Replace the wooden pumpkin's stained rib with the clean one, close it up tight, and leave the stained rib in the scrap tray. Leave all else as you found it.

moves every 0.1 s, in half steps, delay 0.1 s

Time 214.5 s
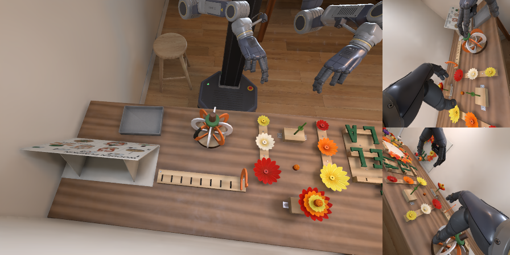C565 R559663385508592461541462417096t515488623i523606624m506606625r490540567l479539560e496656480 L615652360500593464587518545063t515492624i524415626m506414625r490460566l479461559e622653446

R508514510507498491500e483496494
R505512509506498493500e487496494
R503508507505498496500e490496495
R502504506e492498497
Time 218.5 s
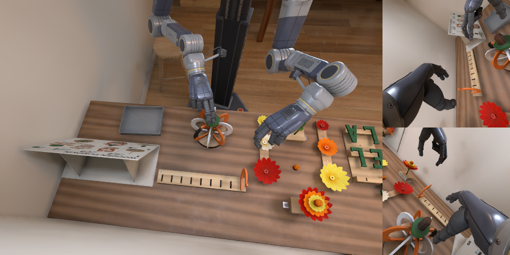C565 R511667346508594468512467406095t515491624i523600626m506603625r490540567l479539560e463656449 L557652309493593465595518527063t515492624i524415626m506414625r490460566l479461559e582653391

R512496504519550493500t500513501i501489500m500488500
R512494504521556491500t500512500i501490500m500488500
R512492504520558490500t500512500i500489500m500488500
R513492506519560493500t500511500i500489500m500488500
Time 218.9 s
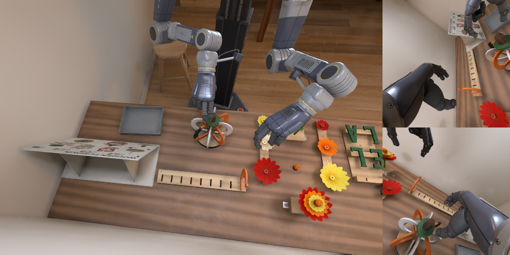C565 R513666347504598479477480405067t515506625i524586626m506588625r490540567l479539560e465654437 L558652309493593465595518527063t515492624i524415626m506414625r490460566l479461559e582653391

R514494507520560494500t500506500i500498500m500497500r500500499l500500499e533464407
R514494507519560497500t501522497i499491499m500490498r500500497l500501498 L499498503
R512494504518558498500t500503500i500498500m501497500r500501500l501500500
R510502505516554499500t500509499i500493499m500493499r500501500l501500500
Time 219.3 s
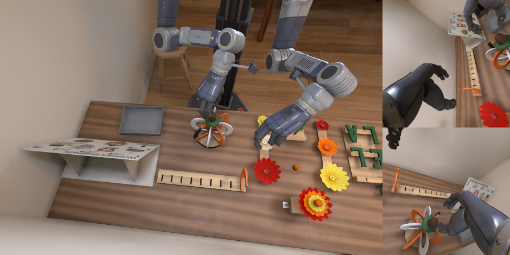C565 R516665348501600493432495427037t516524624i523575625m506576624r490540565l479539559e476645415 L558652309493593465595518527063t515492624i524415626m506414625r490460566l479461559e582653391

R507512507512550500500t499492501i500502500m500502501r500500501l500500501
R503522505506542498500e545492488
R501526502503536498500e551508510
R498530504503530501500e545510514
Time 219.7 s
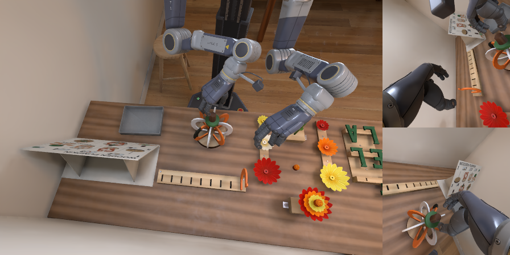C565 R518669349501600499411500454045t515517624i523577625m506578625r490540566l478539560e487644412 L558652309493593465595518527063t515492624i524415626m506414625r490460566l479461559e582653391

R499530506501524502500e528502506
R499518503498514501500e511498502
R498504501
hold
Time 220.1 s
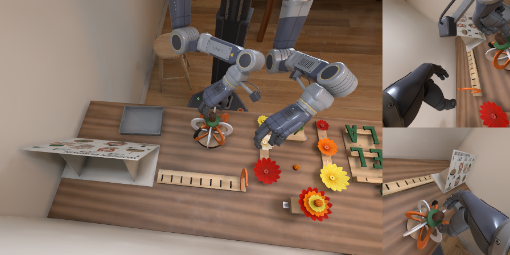C565 R518673349500600500406500465046t515516624i523577625m506578625r490540566l478539560e491644413 L558652309493593465595518527063t515492624i524415626m506414625r490460566l479461559e582653391

hold
hold
hold
R497516502t500506500i500496500m500495500
R496534500
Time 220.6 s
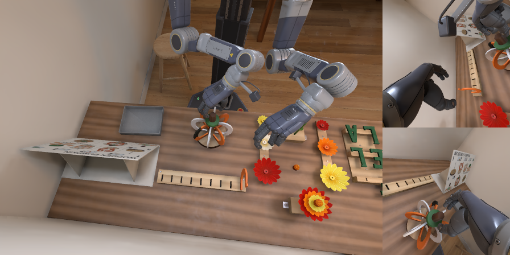C565 R518673349500600500407500465046t515516624i523577625m506578625r490540566l478539560e491644413 L558652309493593465595518527063t515492624i524415626m506414625r490460566l479461559e582653392

R497538502502500499500i500495500m500495500
R499532503t501509499i500496500m500496499r500500499l501500499
R499520503t500501500i500499500m500499500r500500501l501500500
Rt500499500
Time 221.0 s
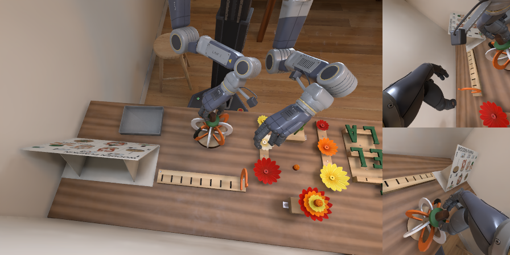C565 R517681349500600500407500464033t515523624i523572625m506572625r490540566l479539560e491645415 L558652309493593465595518527063t515492624i524415626m506414625r490460566l479461559e582653392

Rr500500501
Rt500498500
Rt500504500i500496500m500496500
Rt500505500m500495500
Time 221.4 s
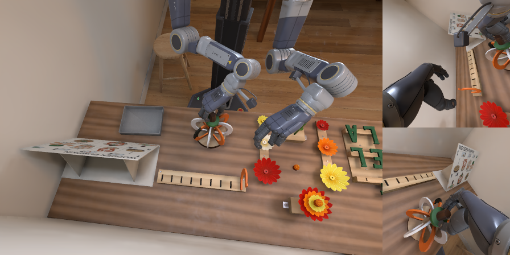C565 R517682349500600500407500464034t515522624i523572625m506572625r490540567l479539560e490645415 L558652309493593465595518527063t515492624i524415626m506414625r490460566l479461559e582653392

Rt500505500i500496500m500495500
Rt500504500i500496500m500495500
Rt500504500i500496500m500495500
Rt500504500i500496500m500495500
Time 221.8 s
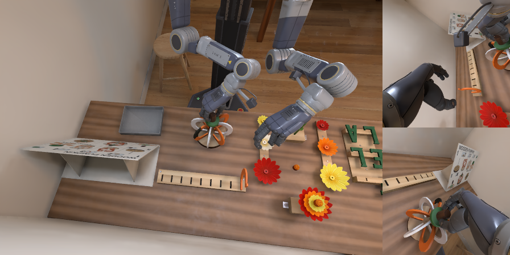C565 R517682349500600500407500464023t515528624i523566625m506565625r490540567l479539560e490645415 L558652309493593465595518527063t515492624i524415626m506414625r490460566l479461559e582653392

Rt500499500m500500499
Rt501509498i500496499m500495498r500500498l500500499
Rt502519494i499492498m500491496r500500497l500500497
Rt502523492i499491497m500489496r500500497
R499500503498498501500t501518495i499493498m500492497r500500497l501500497
R499504503498488501500t501518494i499492497m499490496r500500497
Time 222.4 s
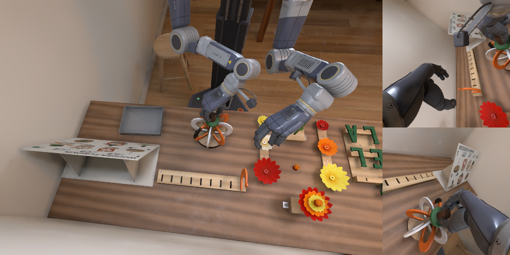C565 R517682349500600500407500464018t516530624i524564625m506564625r490540564l479539557e490645415 L558652309492593465595518527063t515492624i524415626m506414625r490460566l479461559e582653392

R498510501500476500500r500500497l501500498
R497510502500462500500t501520493i498491497m500489496r500500497l500500498
R498510504500450500500t501522492i498490497m500489496r500500497l500500498
R497508502502446499500t500525491i498488497m500488496l500500498
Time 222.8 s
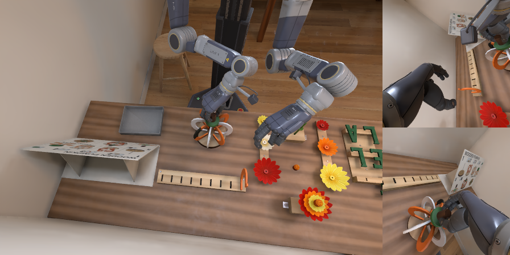C565 R517682349500600500414499449018t517530624i524563625m505563625r491540560l479539555e487648418 L558652309492593465595518527063t515492624i524415626m506414625r490460566l479461559e582653392

R498508501502448499500r499501498l500501498
R498508501500468500500t499524491
R499508503500488500500i499489496l500501499
Rt498525491r500501499l500501499
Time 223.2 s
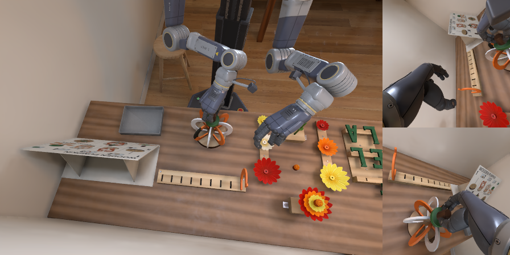C565 R517682349500600500436500423017t517530624i523563625m505562625r490540558l479540552e481651425 L557652309493593465595518527063t515492624i524415626m506414625r490460566l479461559e582653391

hold
R499510503500494500500
R498510504500462500500r500501499l500501499
R498510504502426499500
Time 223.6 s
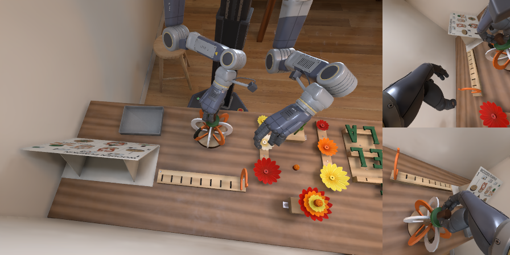C565 R517682348500600499441499419017t516530624i524562625m505563625r490541557l478541551e480653427 L558652309492593465595518527063t515492624i524415626m506414625r490460566l479461559e582653391

R497510507502406499500
R497510507500398500500r500501499e466516555
R498510504500398500500
R498510504500400500500
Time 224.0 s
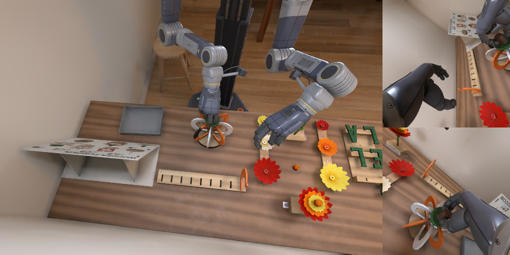C565 R517682349500600500498500400017t516531624i524563625m505563625r490542556l478542551e474655436 L557652309492593465595518527063t515492624i524415626m506414625r490460566l479461559e582653391

R497510502500398500500
R497510502500396500500
R497510502502396499500
R496510500502396499500
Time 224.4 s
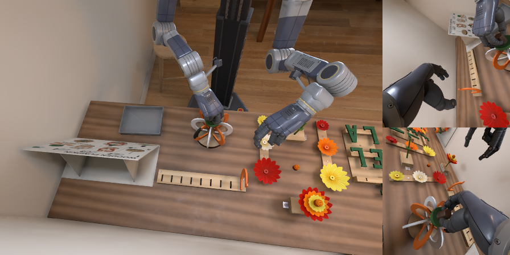C565 R517682349499600499568500427017t516531624i524563625m505563625r490543555l478542551e466653433 L557652309493593465595518527063t515492624i524415626m506414625r490460566l479461559e582653391

R497510499502396499500
R498510501500396500500
R500510500500400500500
R503510501502408499500
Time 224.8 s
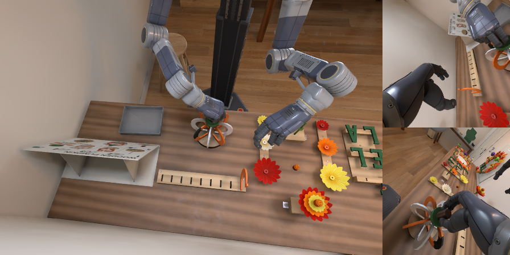C565 R517682349500600499600500497017t516531624i524563625m505563625r490543555l478542551e461642415 L557652309493593465595518527063t515492624i524415626m506414625r490460566l479461559e582653391

R503508501502442499500
R501508502500478500500
hold
hold
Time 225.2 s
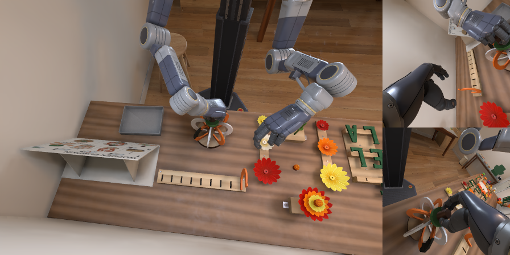C565 R517682348500600499592500540017t516531624i524563625m506563625r490543555l478542551e464633404 L557652309493593465595518527063t515492624i524415626m506414625r490460566l479461559e582653391

R501500502
hold
R501500502
hold
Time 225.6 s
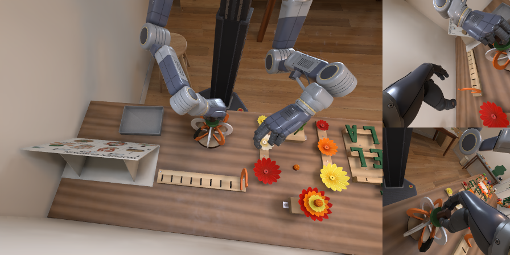C565 R517682348500600500592500540017t516531624i524563625m506563625r490543555l478542551e464633404 L557652309493593465595518527063t515492624i524415626m506414625r490460566l479461559e582653391

R499498503
hold
hold
hold
Rt499525491
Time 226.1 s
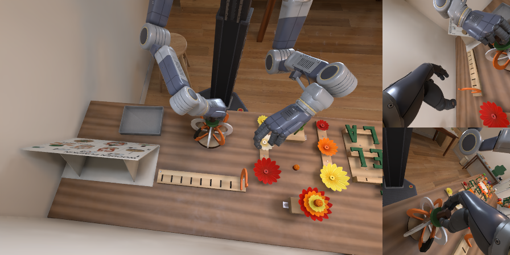C565 R517682348500600500592500540017t516531624i524563625m506563625r490543555l478542551e464633404 L557652309493593465595518527063t515492624i524415626m506414625r490460566l479461559e582653391

R501502502t499514496i499494498m500493497
R501508502500502500500t500501500i500499500m500499500
R504508502500504500500t500499500i500502500m500501500
R501504502500508500500t500498500i500503500m500503500
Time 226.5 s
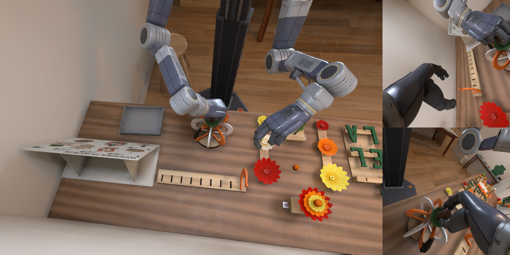C565 R517682348500600500592500539020t516529625i524563625m506564625r490543555l478542551e464634404 L557652309493593465595518527063t515492624i524415626m506414625r490460566l479461559e582653391

R500498500500520500500t500498499i500504500m500504500
R498494501500542500500t500494499i500507500m500507500r500499502l500499501
R496492505500566500500i500506500r500499504l500499503
R495496508500592500500r500498508l501498506
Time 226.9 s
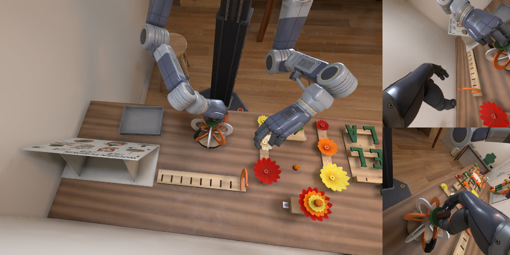C565 R517682348500600500600500508032t516523624i524570625m506570625r490542557l478541552e461640412 L558652309492593465595518527063t515492624i524415626m506414625r490460566l479461559e582653391

R495498508500606500500t499499501l501499504
R499498506500610500500r500500504
R502498503500610500500m501500500r500500502l500500502
R505500504500608500500r500500502
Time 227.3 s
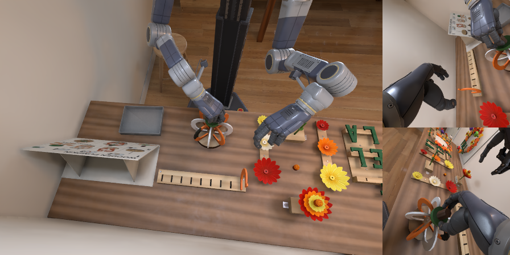C565 R516682349500600500580500440035t515522625i524572625m506572625r490541564l479540556e463650428 L557652309493593465595518527063t515492624i524415626m506414625r490460566l479461559e582653391

R504500502500604500500
R502500503501602502500r500500501l500500501e546514520
R502500503501602502500l500500501
R505502504501604502500
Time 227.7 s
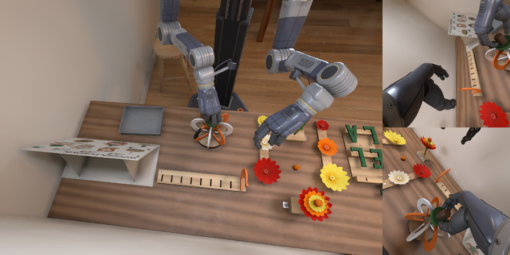C565 R517682349501600501514500401035t515522625i524572625m507572625r490540565l478540558e473656438 L557652309493593465595518527063t515492624i524415626m506414625r490460566l479461559e582653391

R503502501501606502500
R502500499499608503500l501499501
R502498499499608503500
R502498499501602502500
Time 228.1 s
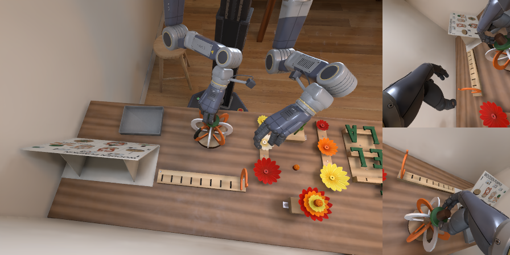C565 R517682349501600499438500422035t515522625i524572625m507572625r490540566l479539559e481653428 L557652309493593465595518527063t515492624i524415626m506414625r490460566l479461559e582653391

R500498500503590501500
R499498503501554502500
R499498506500518500500
hold
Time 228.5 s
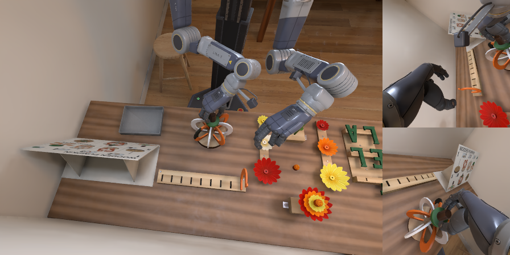C565 R517682348500600500406500465035t515522625i524572625m507572625r490540566l479539559e492646416 L558652309492593465595518527063t515492624i524415626m506414625r490460566l479461559e582653391

hold
hold
hold
R500500500
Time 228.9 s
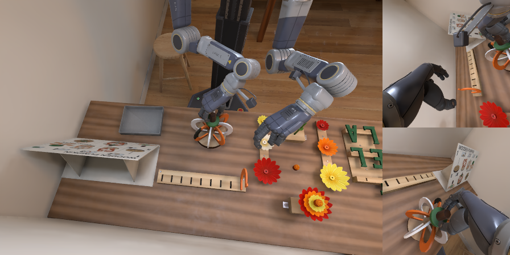C565 R517682348500600500406500465035t515522625i524572625m507572625r490540566l479539559e492646416 L557652309493593465595518527063t515492624i524415626m506414625r490460566l479461559e582653391

R500500500
hold
hold
Rt500505500i499497501m500495500
Rt500506500
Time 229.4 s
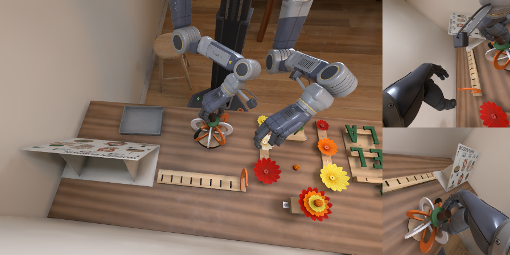C565 R517682348500600500407500464034t515522625i524571625m507571625r490540566l479539559e492646416 L558652309493593465595518527063t515492624i524415626m506414625r490460566l479461559e582653391

Rt500506500i500496500m500495500
Rt500506500i500494500m500495500
Rt500505500i500494500m500495500
Rt500500499i500495500m500499500
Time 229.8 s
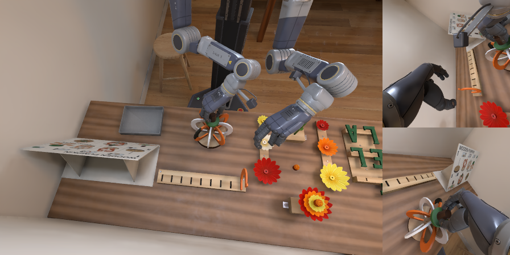C565 R517682348500600500407500464022t515528625i524566626m507565626r490540566l479539559e492646416 L558652309492593465595518527063t515492624i524415626m506414625r490460566l479461559e582653391

Ri500494499
Rt501508498i500497499m500496498
Rt501517496i499495498m499492497r500500498l500500498
R499498503t502519495i499494498m499491497r500500497
R499500503500496500500l501500497
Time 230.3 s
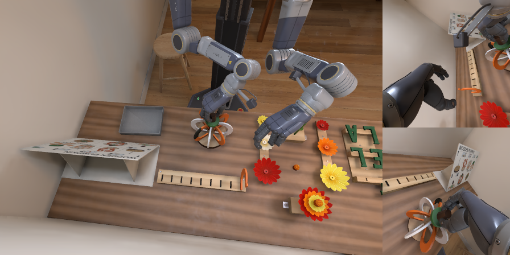C565 R517682348500600500407500464018t515530624i524563625m506564625r490540564l479539558e492646416 L558652309492593465595518527063t515492624i524415626m506414625r490460566l479461559e582653391

R498504504500474500500i499493498r500500497
R498508504500446500500r500500497l501500498
R498508504500418500500t501517495i498492498m500491497l500500498e444532550
R497508507500398500500t501520494i498491497m500490496r499500497l500500498e436534567
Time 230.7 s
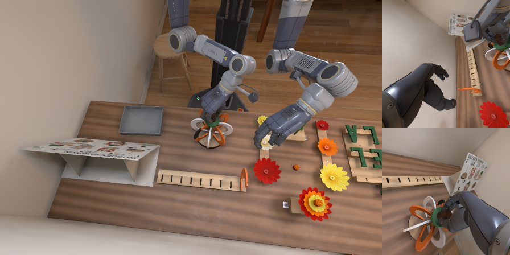C565 R518682348500600500420500439018t516530624i524562625m506564625r491540561l480539555e488649420 L558652309492593465595518527063t515492624i524415626m506414625r490460566l479461559e582653391

R497508507500390500500t501522493i498490497m500489496l500500498
R497508507500390500500r500501497l500501498
R496508505500394500500t500522493r500501498l500501498
R496508505500398500500e467506531
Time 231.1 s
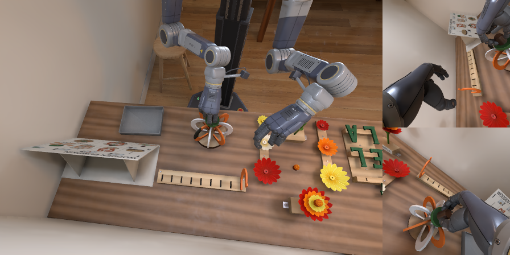C565 R517682348500600500490500401017t516531624i524563625m506564625r490540558l479540553e476655434 L557652309492593465595518527063t515492624i524415626m506414625r490460566l479461559e582653391

R495508503500400500500
R497508502500400500500t499521493r500501499l500501499
R496508500500396500500
R496508500502392499500
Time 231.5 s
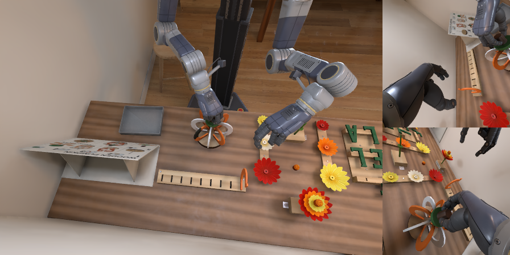C565 R517682349499600500561500421017t516531624i524563625m506564625r490541557l478541551e469655436 L558652309493593465595518527063t515492624i524415626m506414625r490460566l479461559e582653391

R496508500502390499500r499501499
R497508499502390499500
R499508498500394500500
R502508499499402498500
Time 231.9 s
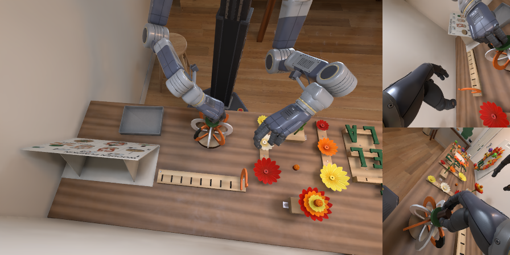C565 R517682348499600500600501501017t516531624i524563625m506564625r490542556l478541551e461641414 L557652309493593465595518527063t515492624i524415626m506414625r490460566l479461559e582653391

R502506499501430497500
R503506501502468499500
hold
Rt498522493r500501500
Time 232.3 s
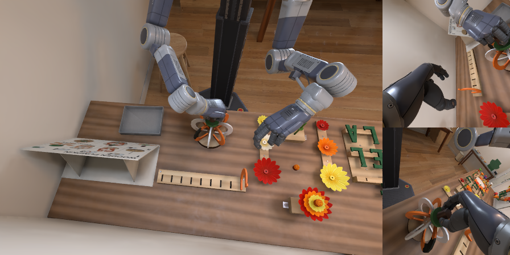C565 R517682348500600500595500532017t516531624i524562625m506564625r490542556l478541551e464635406 L557652309493593465595518527063t515492624i524415626m506414625r490460566l479461559e582653391

R501500502
hold
hold
R501500502
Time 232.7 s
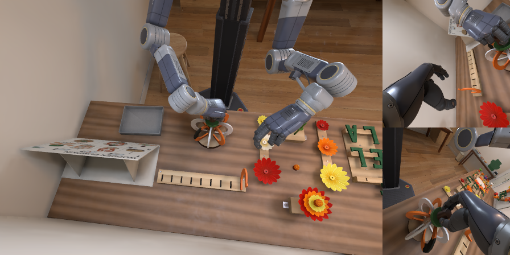C565 R517682348500600500595500532017t515531625i524562625m506564626r490543556l478541551e464635406 L557652309493593465595518527063t515492624i524415626m506414625r490460566l479461559e582653391

hold
R501498502
R501498502
hold
hold
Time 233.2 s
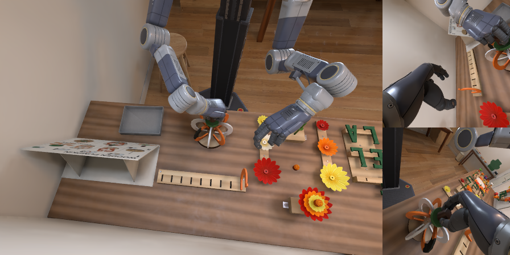C565 R517682348500600500595500532017t515531625i524562625m506564626r490543556l478541551e464635406 L557652309493593465595518527063t515492624i524415626m506414625r490460566l479461559e582653391

hold
hold
hold
hold
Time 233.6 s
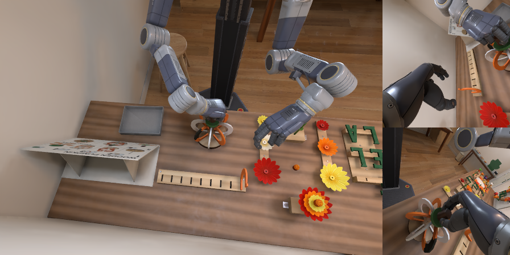C565 R517682348500600500595500532017t514531625i524562625m506564626r490543556l478541551e464635406 L557652309493593465595518527063t515492624i524415626m506414625r490460566l479461559e582653391

R501504502t500517495i499493498m500491497
R501508502500502500500t500506499i500498499m500497499
R501504502500506500500t500499500i500501500m500501500
R501502502500514500500t500498500i500502500m500502500
R498498501500534500500t500498499i500504500m500504500
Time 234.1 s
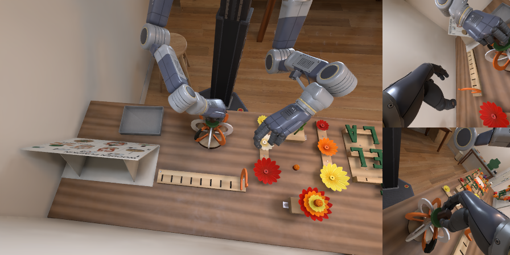C565 R517682348500600500595500530019t514529625i524562625m506565626r490543556l478541551e464636407 L557652309493593465595518527063t515492624i524415626m506414625r490460566l479461559e582653391

R497494502500556500500t500497500i500505500m500504500
R496494505498580501500t501493500i500508500m500507500r500499502l500500503
R497498507498598501500t501494500i499507500m500504500r500498506l500499503
R497498507500606500500i500504500r500499504l501498506
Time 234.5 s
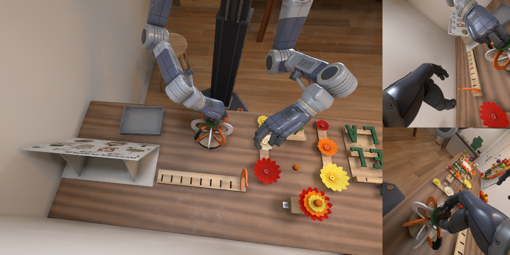C565 R517682348500600500599500489029t514525625i524568625m506570626r490543557l478541552e461644417 L558652309492593465595518527063t515492624i524415626m506414625r490460566l479461559e582653391

R500498504500608500500t500500499i500501500
R502500503500606500500i500499500r500500502l500500503
R504500502500602500500l500500502
R502500503501602502500r500500502l500500502
